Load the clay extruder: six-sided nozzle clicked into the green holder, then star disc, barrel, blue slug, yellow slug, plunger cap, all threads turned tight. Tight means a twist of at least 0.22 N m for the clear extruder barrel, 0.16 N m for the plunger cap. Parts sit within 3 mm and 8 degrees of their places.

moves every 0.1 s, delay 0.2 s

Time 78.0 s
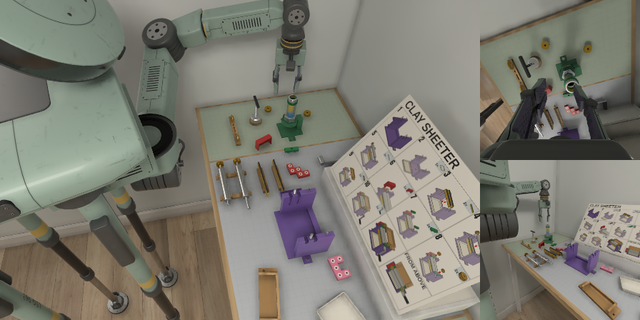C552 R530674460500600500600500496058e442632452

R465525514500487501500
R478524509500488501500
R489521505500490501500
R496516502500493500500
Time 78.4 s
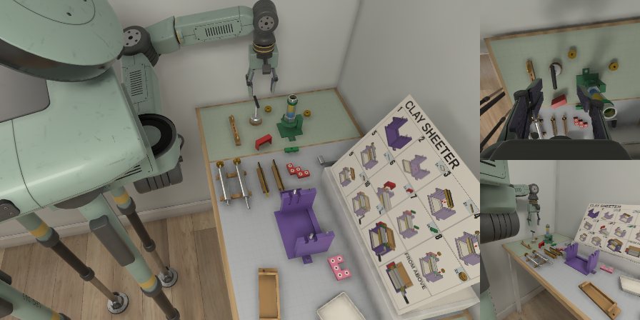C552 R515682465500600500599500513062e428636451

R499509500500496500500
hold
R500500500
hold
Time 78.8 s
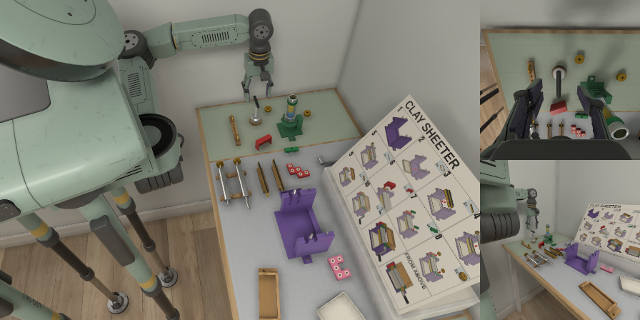C552 R513688466500600500598500522062e425639450

hold
R499509499
R498519499
R498529499
R499537500
R500541500
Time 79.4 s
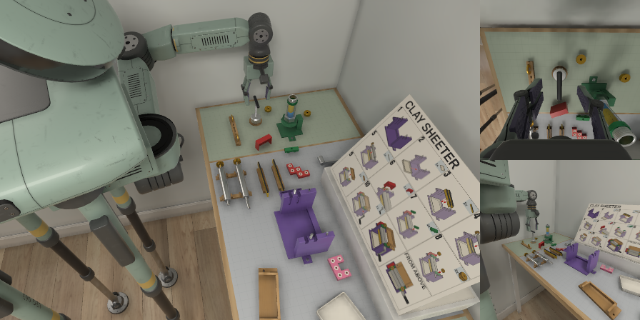C552 R513692466500600500598500522062e424640451

R500541500
R500533500
R500522500
R500510499
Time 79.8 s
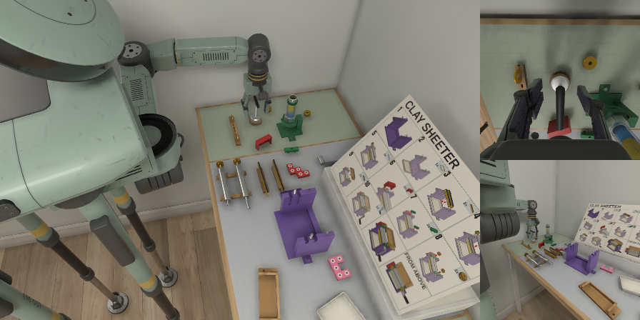C552 R512711466500600500598500522062e423650452

hold
R500500500
hold
R500500500500500500460
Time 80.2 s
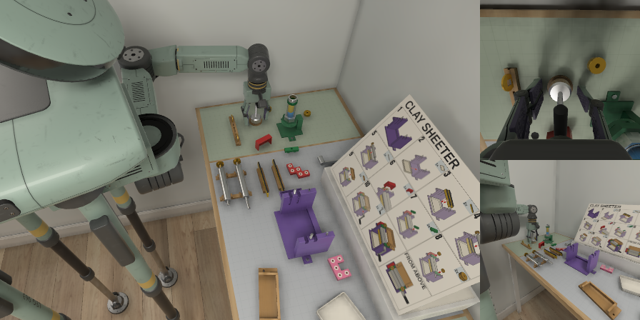C552 R513715466500600500598500522062e423652452

R500500500500500500460
R500500500500500500460
R500500500500500500460
R500500500500500500460
R500500500500500500460
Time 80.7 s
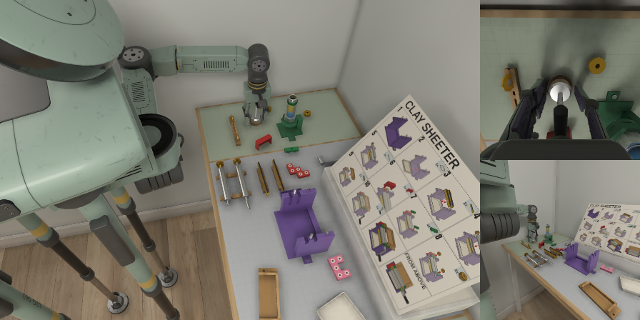C552 R513715466500600500598500522043e423652452

R500500500500500500490
R500500500500500500490
R500498500500500500490
R500487500
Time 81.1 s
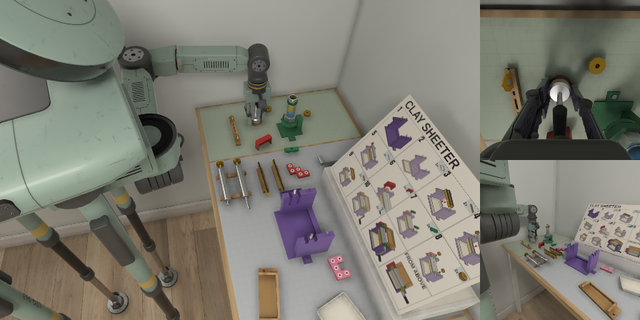C552 R513715466500600500598500522037e423652452

R500473500
R500459500500498500500
R501450500499495500500
R505447498499493500500
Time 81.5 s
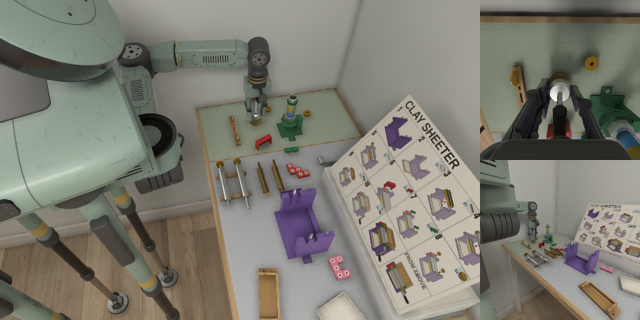C552 R513707466500600500598500522036e423649451

R512447496500492500500
R523453492500493500500
R534462488500493501500
R542471485500493501500
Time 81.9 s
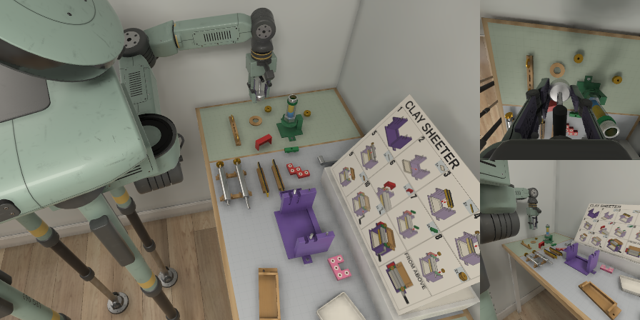C552 R516684464500600500595500532036e426637450

R546477483500493500500
R539487485500493499500
R530495489501494499500
R518504494501495499500
